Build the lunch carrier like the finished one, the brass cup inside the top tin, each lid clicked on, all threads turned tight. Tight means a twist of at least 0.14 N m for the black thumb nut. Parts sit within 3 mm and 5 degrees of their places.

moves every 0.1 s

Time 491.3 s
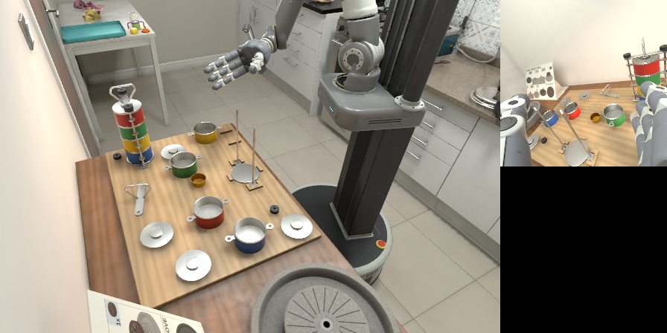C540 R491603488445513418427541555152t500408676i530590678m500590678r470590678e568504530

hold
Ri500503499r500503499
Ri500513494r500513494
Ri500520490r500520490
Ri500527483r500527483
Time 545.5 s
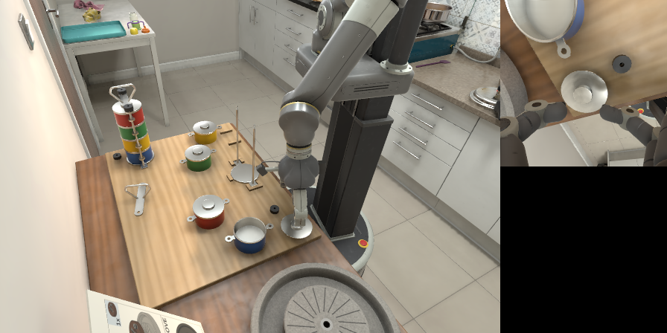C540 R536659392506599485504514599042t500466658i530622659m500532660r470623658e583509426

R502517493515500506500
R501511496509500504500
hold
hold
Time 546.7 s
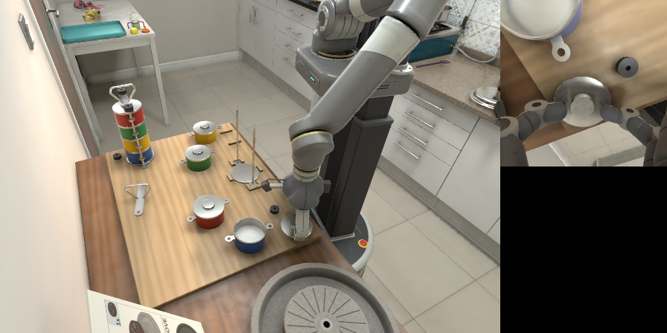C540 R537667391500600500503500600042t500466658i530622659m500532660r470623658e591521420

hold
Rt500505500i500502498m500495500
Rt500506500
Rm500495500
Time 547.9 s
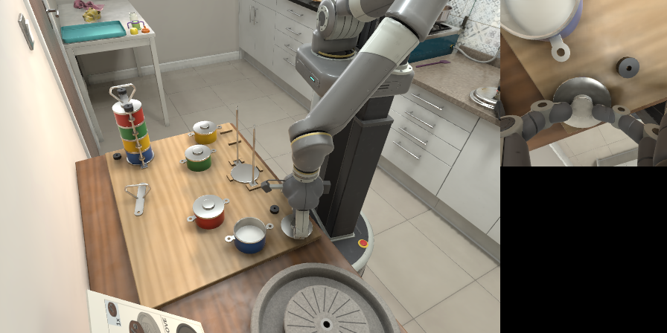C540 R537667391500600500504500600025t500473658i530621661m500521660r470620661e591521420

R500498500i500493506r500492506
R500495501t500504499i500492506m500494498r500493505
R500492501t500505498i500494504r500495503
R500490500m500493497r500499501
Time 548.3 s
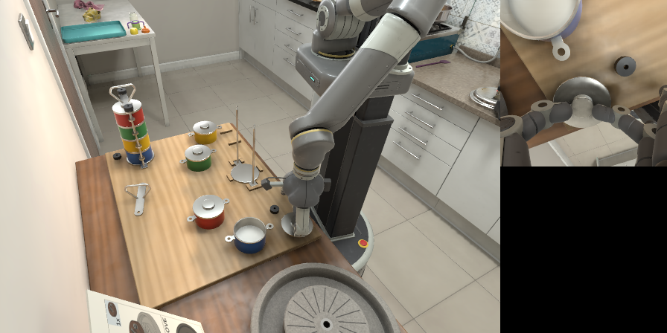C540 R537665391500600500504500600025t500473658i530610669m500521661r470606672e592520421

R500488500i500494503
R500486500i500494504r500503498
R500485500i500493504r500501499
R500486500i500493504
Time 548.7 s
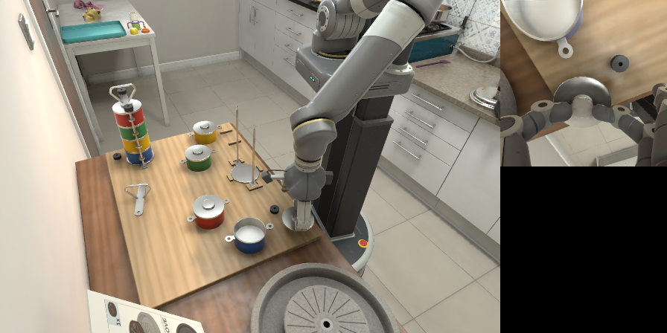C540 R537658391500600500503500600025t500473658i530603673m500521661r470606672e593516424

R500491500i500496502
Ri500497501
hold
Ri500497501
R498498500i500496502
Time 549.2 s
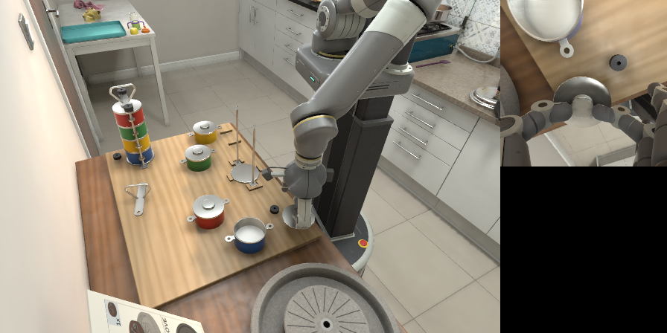C540 R537657391500600500504500600025t500473658i530598675m500521661r470603673e593514425

R487488496
R474479491
R462480487500501501500
R454486484
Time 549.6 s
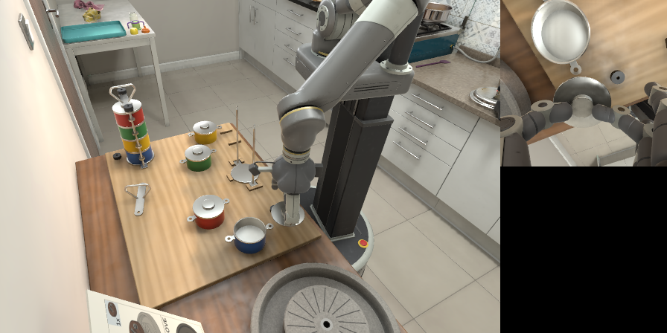C540 R526650388500600500504500600025t500473658i530595676m500521661r470603673e588513424

R454495484
R458502487499500500500e473516487
R467505491
R476503492
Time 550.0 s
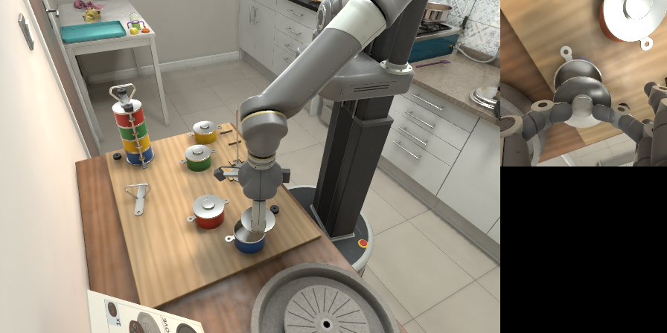C540 R508650382500600500504500600025t500473658i530595676m500521661r470603673e577520419

R488502496
R497501499
hold
hold
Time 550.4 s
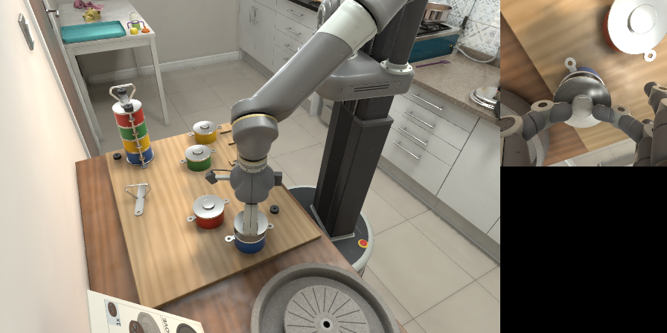C540 R505650381499600500504500600025t500473658i530595676m500521661r470603673e574521418

R498505500501500501500
R498510500
R499510500501500500500
R499508500
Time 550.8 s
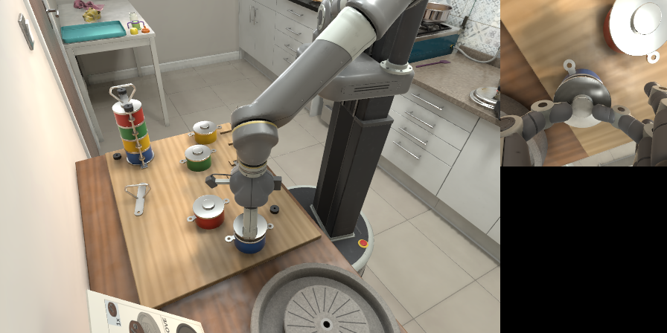C540 R504654381499600501504499600025t500473658i530595676m500521661r470603673e574524417

R499507500
R500506500
R500507500
R500509501
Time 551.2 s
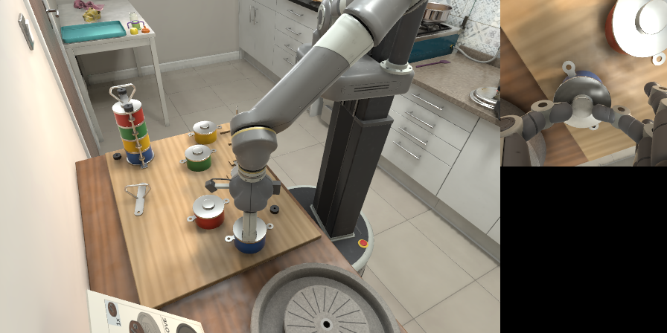C540 R504657380499600501504499600025t500473658i530595676m500521660r470603673e573526416

R500510501
R501514501
R501516501
R501519501
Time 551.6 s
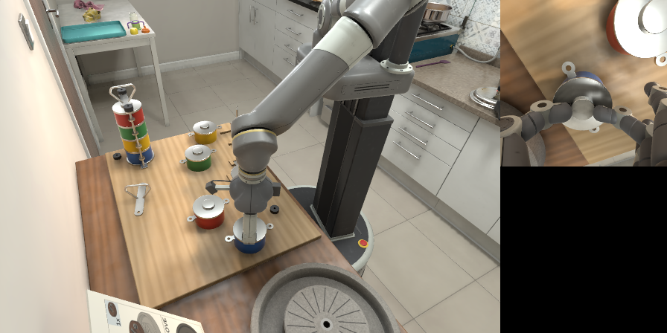C540 R504658380498600500504500600026t500473656i530595676m500523658r470603673e573527415

R500518501
R500513501
R500506501
R500499501
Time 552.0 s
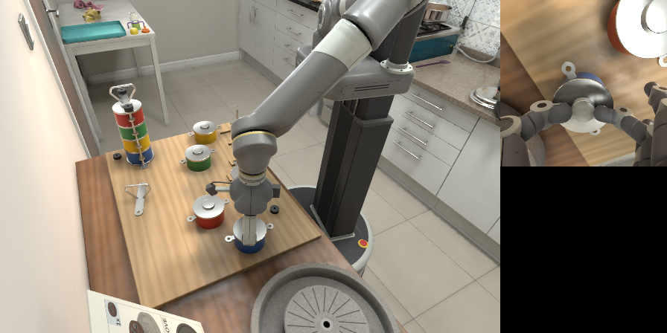C540 R504659380499600500504500600027t500473656i530595676m500523658r470603673e572527415

R501495501
R500493501
R500493501
R500495500i500503498m500493497r500506496
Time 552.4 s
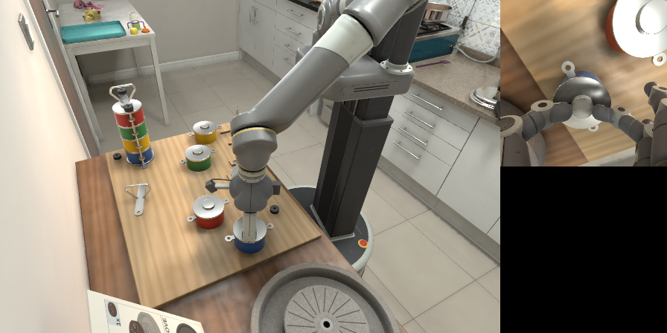C540 R504657381499600501504499600025t500473658i530595676m500521660r470603673e573525416

R500496500
R500497500i500501499
hold
Ri500498501r500503498
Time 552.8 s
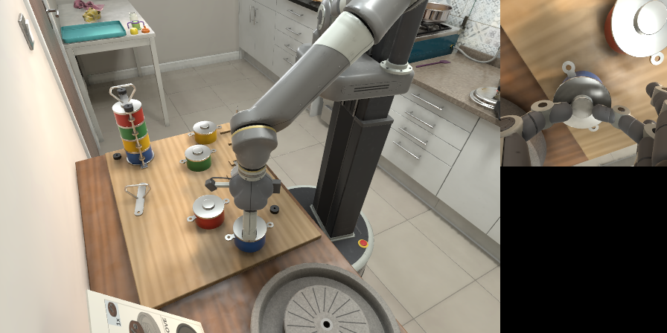C540 R504656380499600501504499600025t500473658i530597675m500521660r470605672e573525416

R500499500
hold
hold
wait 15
R500502501
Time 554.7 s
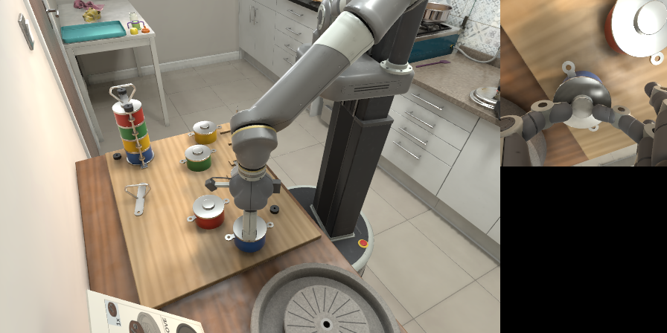C540 R504656380499600501504499600025t500473658i530595676m500521660r470605672e573525416

R500504501t500503499m500494498r500502498
R500503500t500501499m500498499r500501499
R500501500t500499500m500501500r500501500
Rt500498500m500503500
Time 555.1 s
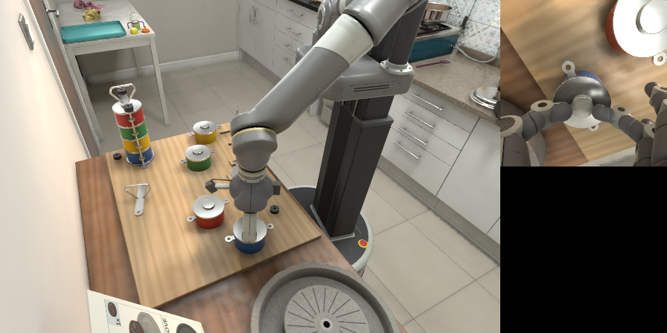C540 R504657380499600501504499600025t500473658i530595676m500521660r470603674e573525416

Rt500496500m500504500
Rt500494500i500504498m500507500r500504497
Rt500494500i500515492m500508500r500512492
Rt500496500i500520488r500514490
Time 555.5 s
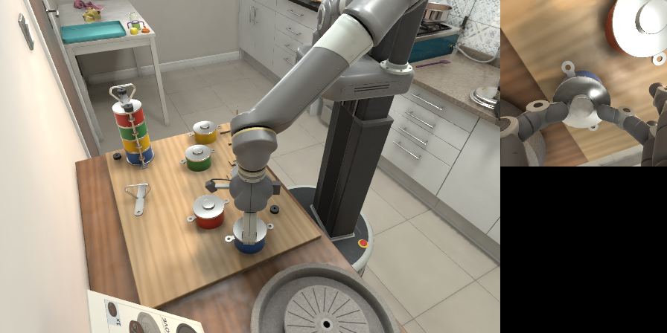C540 R504657380499600501504499600039t500467658i530604671m500529660r470612668e573525416

Rt500498500i500519488r500512491
Ri500515489r500506495
R500498500500499500500i500510493r500505496
R500491501499496500500i500506495r500505496
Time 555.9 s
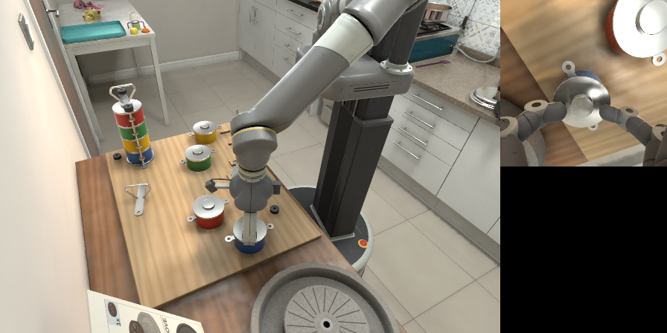C540 R504656380499600501503499600042t500466658i530623659m500531661r470619662e573525416

R501483501498493501500r500505496
R501480502497488502500r500505495
R501481504496484503500
R502483505495483503500r500504496
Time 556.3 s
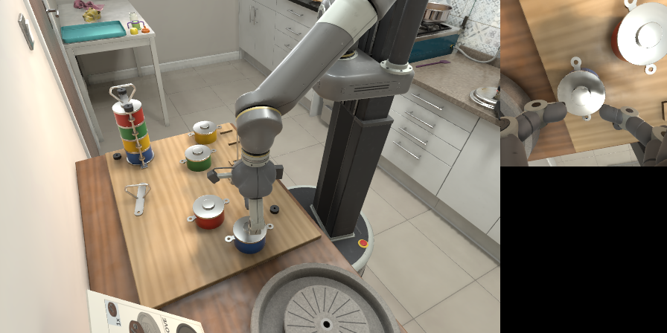C540 R505648381496600495483504598042t500466658i530624657m500531661r470620661e573516421

R502485505495483504500r500503497
R503486505496483504500r500503497
R503486505496483504500
R502485505496483505500r500503497e498478518
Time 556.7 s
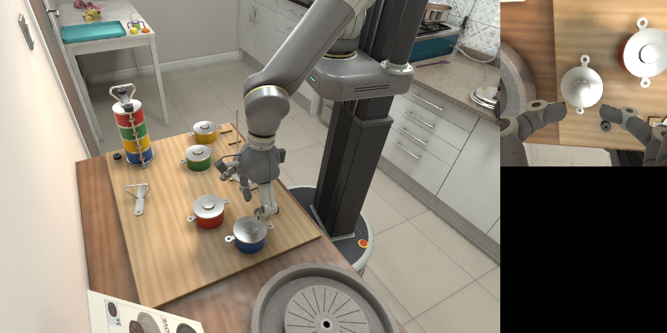C540 R506642383492599486457509590042t500466658i530624657m500531661r470619662e571505428

R502484505496483505500r500503497
R503483503496483505500r500503497
R502483503497484505500r500507494
R501490502498491503500
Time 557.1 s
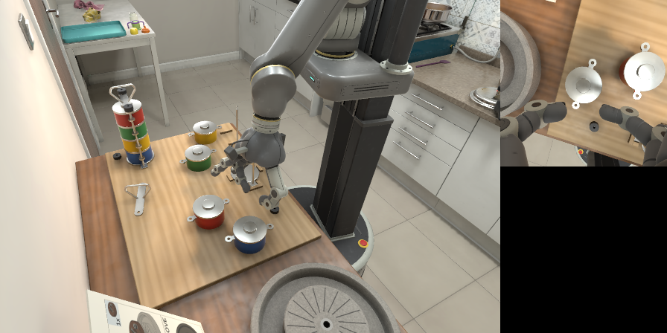C540 R507634385489597479436509576042t500466658i530624657m500531661r470620661e569495437

R500497501500497501500r500508493
R500500500r500503497
hold
Rm500501500
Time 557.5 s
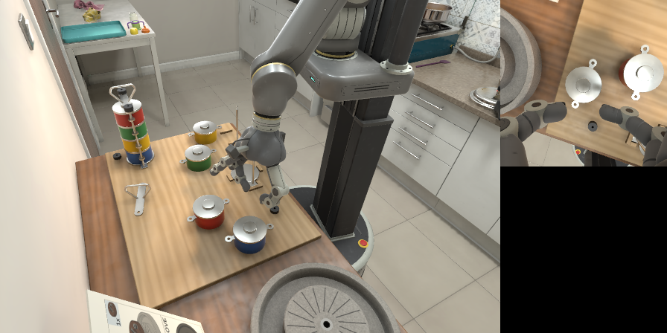C540 R507634385488597479435509575042t500466658i530624657m500531661r470625657e569494438

Rt500494508i500496504m500507507r500495504
Rt500478517i500485511m500525516r500485512
Rt500458519i500474517m500545517r500474517
Rt500452511i500474516m500548510r500472517
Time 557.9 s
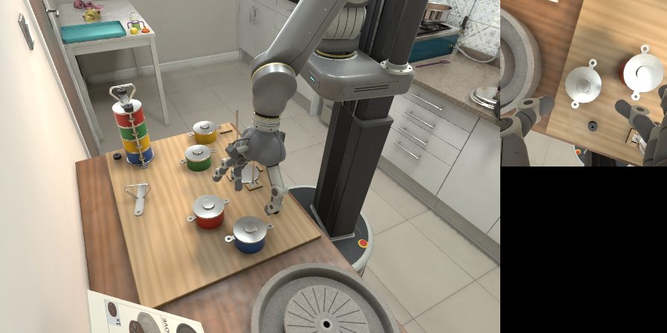C540 R507634385488597479435509575108t500436677i530605671m500567679r470605671e569494438

Rt500467503i500480510m500532501r500480510
Rt500479497i500489505m500514498
Rm500504499
hold
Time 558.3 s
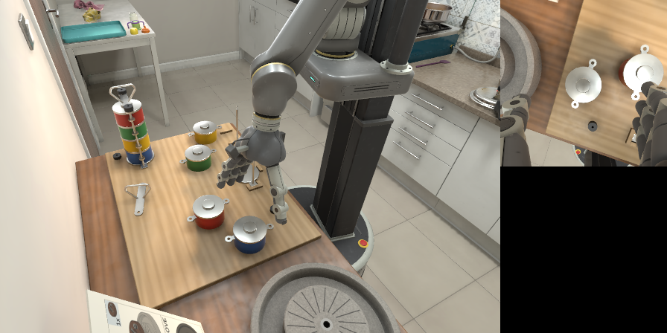C540 R507634385488597479435509576152t500408676i530591678m500590678r470591678e569494438

R500501500t500503499i500495500m500496500r500495500
R499505498501500499500t500512500i500487500m500488500r500487500
R498509496503500498500t500512500i500488500m500488500r500488500
R498511495505500498500t500510500i500489500m500489500r500488500
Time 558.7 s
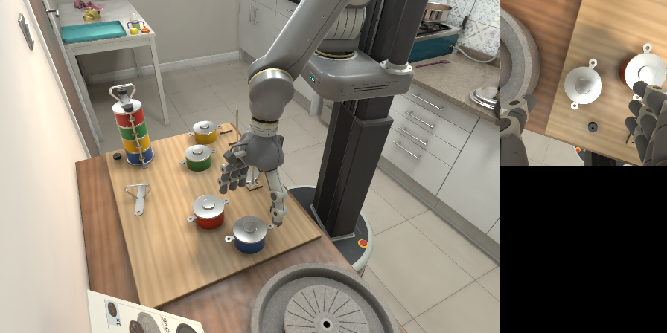C540 R506637384490598482435507576135t500419676i530578678m500578678r470578678e569497436

R498512494505501498500t500507500i500489500m500489500r500488500
R497513495505501497500t500506500i500489500m500489500r500488500
R496513495506500496500t500506500i500489500m500489500r500488500
R497512495506500496500t500507499i500490500m500490500r500495500
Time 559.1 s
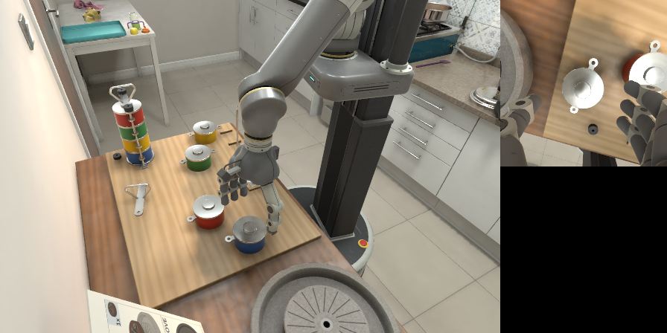C540 R505643382495599491436504577115t500426677i530565678m500565678r470563678e568505428

R498512495505500497500t500508499i500496500m500496500r500495500
R498511497505500498500t500509499i500497500m500497500
R498510498504500498500t500502500i500499500m500500499r500499500
R499509498503500498500t500507501i500493500m500493500r500494500
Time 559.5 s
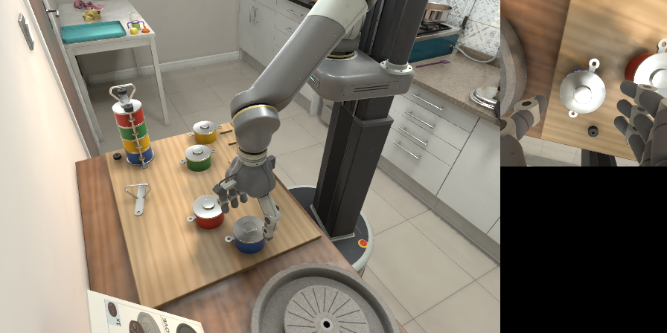C540 R504648380499600498436501577104t500433676i530561678m500561678r470561678e567512423

R500508499502500498500t500502500i500499500m500499500r500499500
R500505500t500509500i500496500m500495500r500495500
Rt500502500i500502500m500502500r500501500
Rt500501500
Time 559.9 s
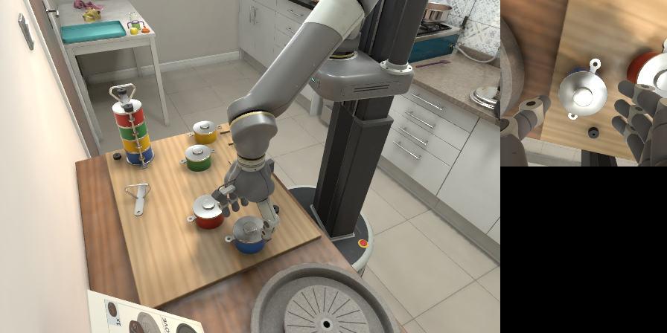C540 R504649380500600499436501577096t500439676i530558678m500558678r470558678e566515422

R500499500
hold
Rr500501500
R500504500
R500513500501500500500
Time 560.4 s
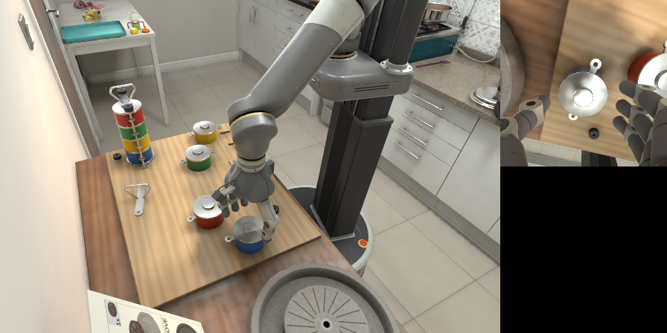C540 R504651380500600499436501577098t500438676i530559678m500559678r470559678e566515422

R499518500
R499518500
R500515500
R501513500
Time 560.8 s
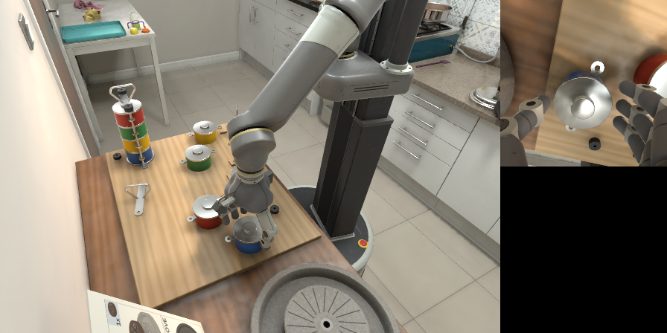C540 R504658380500600500436500577098t500438676i530559678m500559678r470559678e564520419

R500508500
hold
R500500501
Rt500504500i500496500m500496500r500496500
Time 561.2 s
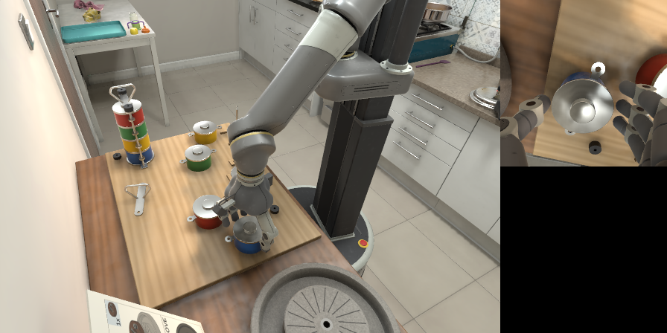C540 R504660380500600500436500577097t500438676i530559678m500559678r470559678e563521418

Rt500505500i500495500m500495500r500495500
R500500500m500495500r500495500
Ri500495500m500495500r500495500
Ri500495500m500495500r500495500
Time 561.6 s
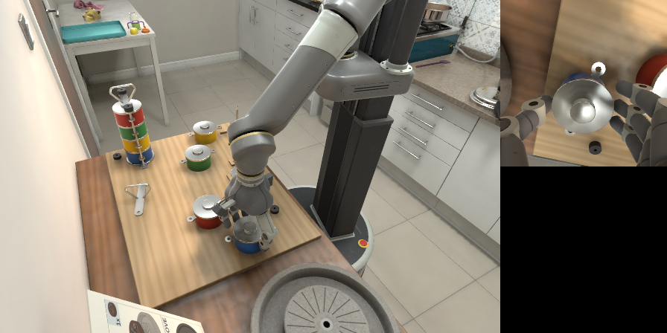C540 R504660380500600500436500577087t500443676i530553678m500553678r470553678e563521418

Rt500502500i500495500m500495500r500495500
Rt500503500i500495500m500495500r500495500
Rt500504500i500495500m500495500r500495500
Rt500504500i500495500m500499500r500495500
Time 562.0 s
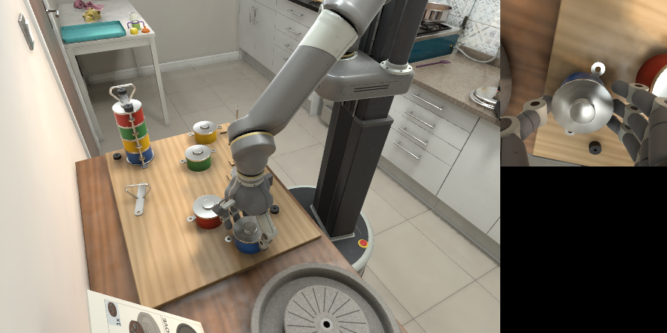C540 R504660380500600500436500577081t500445676i530547678m500549678r470547678e563521418

Rt500499500i500495500r500495500
Ri500495500r500495500
Ri500495500r500495500
Ri500495500r500495500
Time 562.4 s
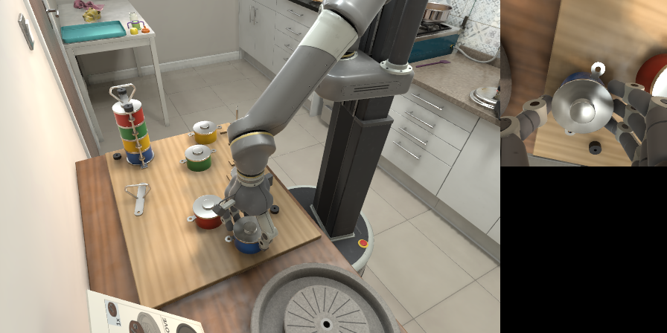C540 R504660380500600500436500577083t500444676i530542678m500550678r470542678e563521418

Ri500495500m500500499r500495500
Ri500495500m500500499r500495500
Ri500495500m500501500r500499500
Ri500494500m500500501
Rt500505499i500498499m500497500r500497499
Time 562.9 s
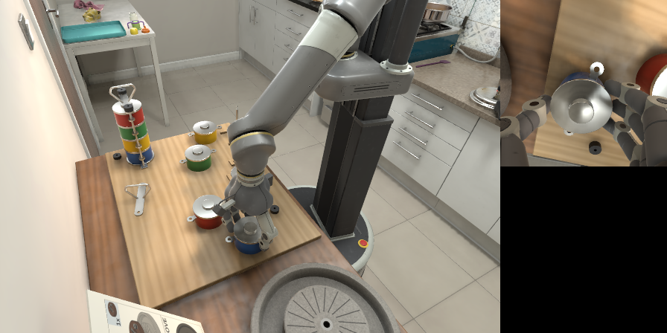C540 R504660380500600500436500577084t500443676i530537679m500551678r470539678e563521418

Rt500515499i500494499m500492500r500492499
Rt500524497i500490497m500487499r500488498
Rt500525497i500487497m500488499r500487498
R500497500t500526496i500485497m500485498r500484497
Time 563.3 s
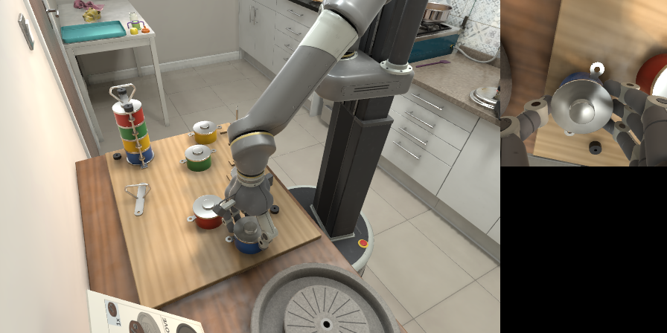C540 R504660380500600500436500577078t500447676i530536678m500547678r470537678e563521418

R500494500
R500489500
R500484500
R500479500
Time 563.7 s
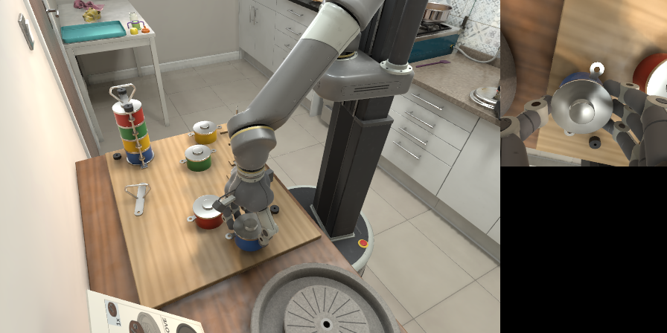C540 R504655380500600500436500577077t500447676i530536678m500547678r470537678e564518420

R500478501
R500485501e507493503
Re505499500
hold
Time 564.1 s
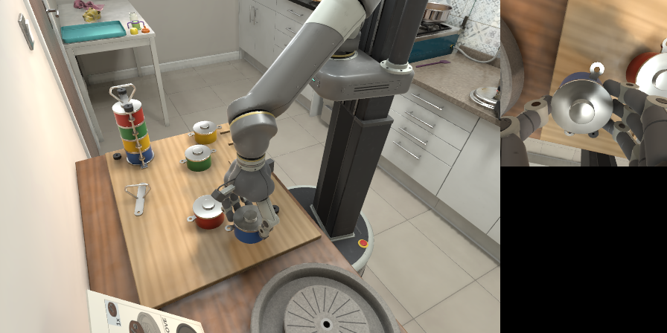C540 R504649380500600500436500577077t500447676i530536678m500547678r470537678e566515421

hold
hold
R502483503500505500500
R503467506500511500500
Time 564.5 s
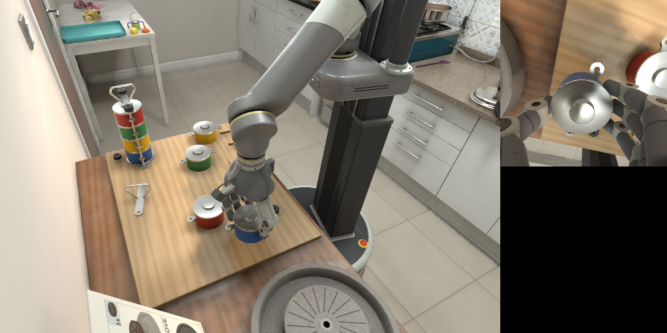C540 R504647380500600500439500579077t500447676i530536678m500547678r470537678e567514422

R504458511500515500500
R504460516500517500500
R504462518500518500500
R504465519501517499500
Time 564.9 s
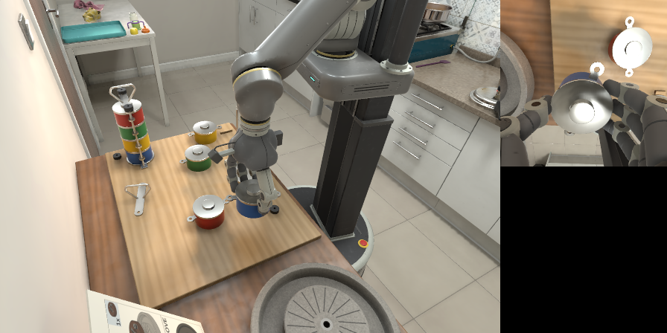C540 R506629386500600499460500592077t500447676i530536678m500547678r470537678e574503430

R504467521501517499500
R503469522501518499500
R503471523501518499500
R502473523501517500500
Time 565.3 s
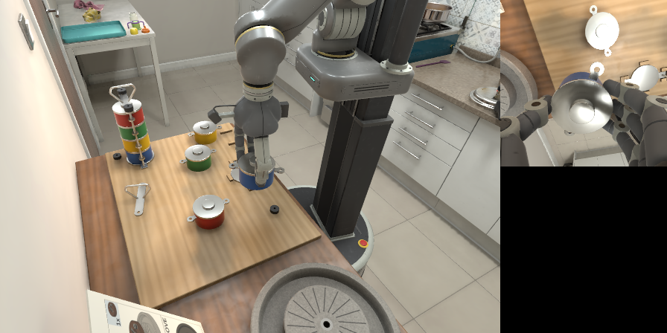C540 R508616396501600500486500599077t500447676i530536678m500547678r470537678e580494438

R502475524501517500500
R502476526501517499500
R502478527500518499500e512489517
R501480529501518500500
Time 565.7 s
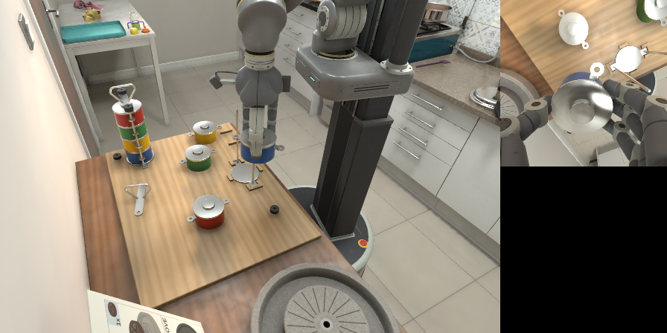C540 R509605407501600499513501599077t500447676i530536678m500547678r470537678e585488447

R501481530501517500500
R499483532501517499500
R498486535501517499500
R497489536501517500500
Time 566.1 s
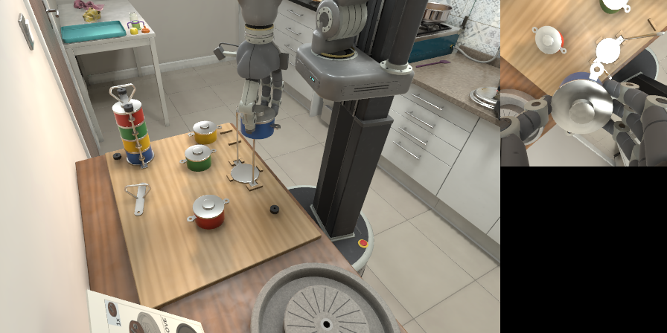C540 R508598421502600499539500592077t500447676i530536678m500547678r470537678e589483455

R496494537501517500500
R494499539501517499500
R491505538501516499500
R490510534501514500500
